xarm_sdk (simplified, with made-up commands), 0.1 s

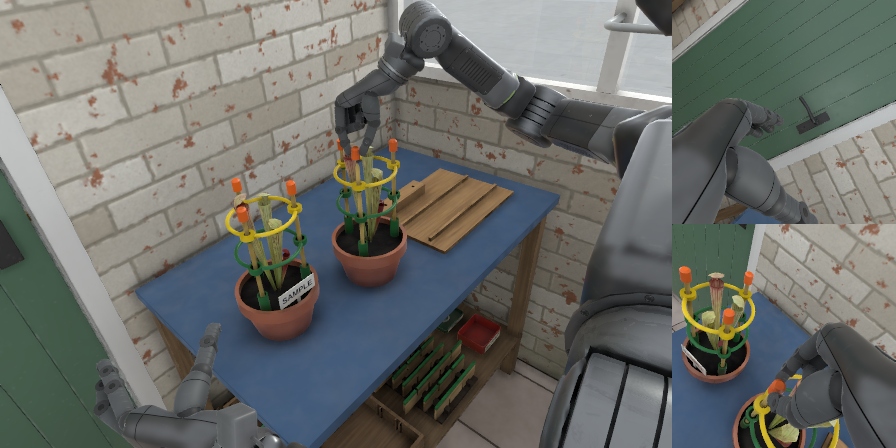R 506 -163 336, -6 26 -96, 97 23 0, 4, tips 15 33 124, 16 59 126, 6 45 63, -10 43 56, -22 42 51. L 448 306 304, 81 -57 8, -58 -81 10, 96, tips 15 12 123, 21 -106 124, 4 -106 125, -13 -107 122, -28 -104 102. Base. Camera 73 434 679, 53 -63 -56, -80 -59 -9
right.set_servo_cartesian([506.2, -163.3, 336.2, 179.7, -15.6, 103.6])
right.set_gripper_position(33)
right.move_thumb(15.1, 33.0, 124.4)
right.move_index(15.6, 59.0, 125.7)
right.move_middle(6.4, 44.5, 63.1)
right.move_ring(-10.1, 42.6, 55.8)
right.move_little(-21.9, 41.6, 50.9)
left.set_servo_cartesian([447.9, 305.7, 304.0, 50.9, -82.7, 93.7])
left.set_gripper_position(850)
left.move_thumb(15.0, 12.0, 123.1)
left.move_index(21.1, -105.6, 124.2)
left.move_middle(4.0, -106.2, 125.3)
left.move_ring(-12.6, -106.9, 121.5)
left.move_little(-28.2, -104.4, 102.2)
base.move(0.0, 0.0, 0.0)

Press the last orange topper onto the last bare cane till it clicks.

right.set_servo_cartesian([505.8, -164.3, 334.5, 179.6, -15.7, 103.4])
right.set_gripper_position(0)
right.move_thumb(15.9, 41.7, 122.2)
right.move_index(17.0, 51.1, 122.7)
right.move_middle(6.3, 44.5, 63.0)
right.move_ring(-10.2, 42.8, 55.6)
right.move_little(-21.3, 41.2, 51.2)
left.set_servo_cartesian([447.7, 305.7, 304.2, 50.6, -82.7, 94.0])
